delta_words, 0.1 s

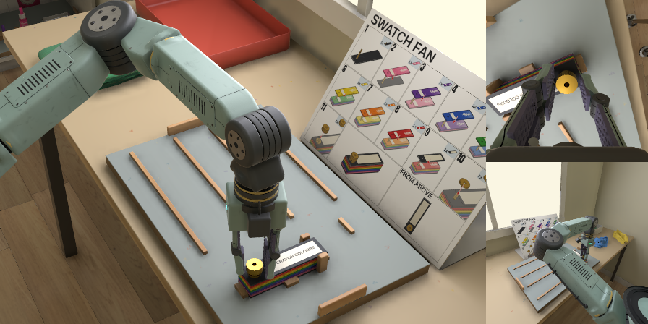R 27 825 768, 0 100 0, -99 0 -10, 31. Base. Camera 903, 1 63 78, 100 -1 0

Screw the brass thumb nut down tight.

R close 14 B500500500
